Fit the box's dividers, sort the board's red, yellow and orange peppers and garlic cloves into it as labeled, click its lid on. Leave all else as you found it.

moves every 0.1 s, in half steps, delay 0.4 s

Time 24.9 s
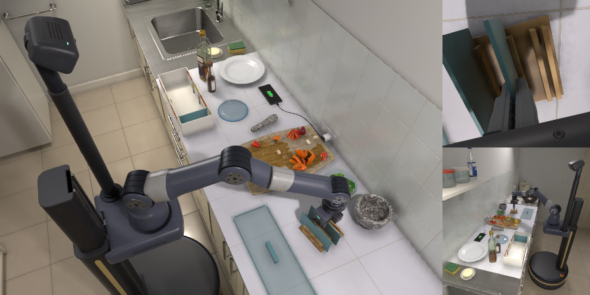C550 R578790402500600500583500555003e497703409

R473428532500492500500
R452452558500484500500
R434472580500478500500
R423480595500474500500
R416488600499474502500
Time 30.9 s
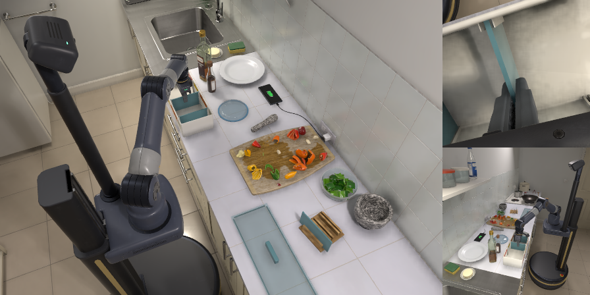C550 R440792576500600500463500593003e428704497

R498480499
R500454496
R501434494
R504426491
R519424473502506501500
R535430450502514501500
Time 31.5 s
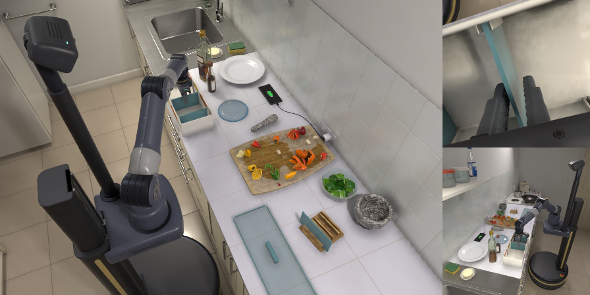C550 R439791576500600499463501593023e428703497

R556446424500522500503
R568460406498526499500
R575474395498526499500
R578480394500526500500
R578484394500526500500
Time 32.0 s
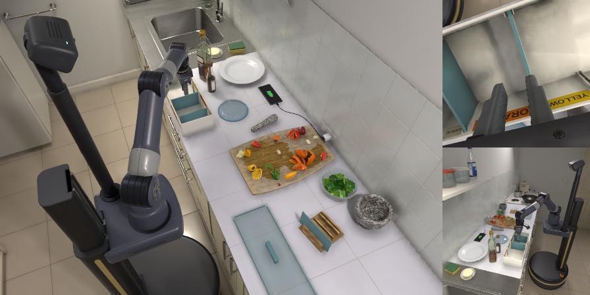C550 R443773571500600501467499594024e429691489

R577488396500524500500
R577490396498524499500
R577492396498524499500
R578492394500524500500
R578492394500524500500
